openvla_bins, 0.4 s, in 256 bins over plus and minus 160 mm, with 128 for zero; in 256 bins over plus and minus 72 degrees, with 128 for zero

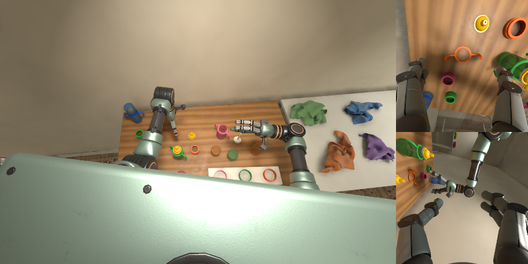R 161 -20 645, -99 -11 5, -3 -16 -99, 72, tips 0 -45 145, 12 44 146, -12 44 146. L -138 -52 847, 0 42 91, 29 87 -41, 126, tips 0 75 146, 12 -74 147, -12 -74 146. Base. Camera 874, 0 -42 -91

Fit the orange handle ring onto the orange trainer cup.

129 128 128 128 128 128 145 128 128 128 128 128 128 128 128 128 127 144 158 128 128 128 255 128 128 128 128 128 128 128 128 128 128 128 128
